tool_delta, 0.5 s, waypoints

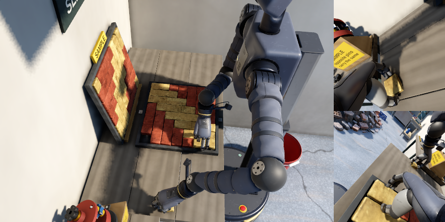R 198 1141 815, 0 100 3, -11 3 -99, 44, tips 15 18 124, 24 77 125, 6 77 125, -10 42 56, -22 42 51. L 26 1160 516, 3 100 0, 100 -3 9, 57, tips 15 -11 124, 24 -83 125, 7 -83 125, -10 -41 66, -21 -39 59. Base. Camera 1176, 2 75 66, 100 -2 0

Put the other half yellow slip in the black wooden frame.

R500501504515501500486t504541485i498477494m500477492r500500501l500500500 L501499504501500500501t500500500i500500500m500500500r500500499l500500500 B500500501
